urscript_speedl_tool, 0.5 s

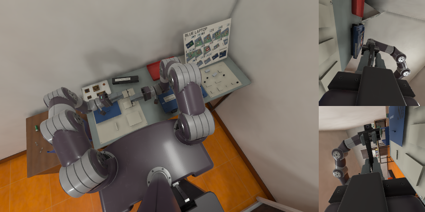R -169 722 368, -92 0 -40, 0 100 -1, 12. L -243 723 398, 91 0 41, 0 -100 0, 24. Base. Camera 865, 1 91 41, 100 -1 0

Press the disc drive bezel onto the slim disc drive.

speedl(in_tool([0.000, 0.000, -0.007, 0.01, 0.00, 0.00]), a=5) # right
rq_move(233) # right
speedl(in_tool([0.000, 0.000, 0.006, 0.00, 0.00, 0.00]), a=5) # left
rq_move(190) # left
set_base([-0.007, -0.226, 0.008])
